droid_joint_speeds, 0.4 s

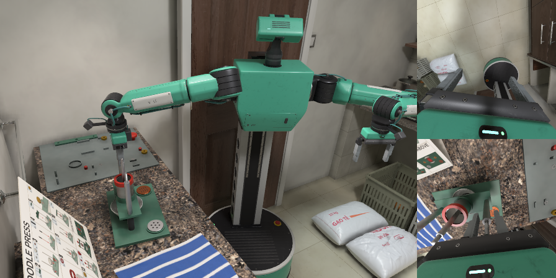R joints 112 -1 102 99 69 77 -19, 451 -620 191, 0 0 -100, -96 -29 0, 34. L joints 84 68 -72 126 96 -101 58, 448 318 188, 0 0 -100, 0 -100 0, 110. Torso joints 684. Base. Camera 1448 -392 814, -88 7 -47, 7 100 3

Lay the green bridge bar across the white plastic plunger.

[0.13, -0.03, -0.15, -0.06, -0.15, 0.17, 0.05, 0.69, 0.00, 0.00, 0.00, 0.00, 0.00, 0.00, 0.00, 0.00, 0.000, 0.000, 0.000, 0.000]
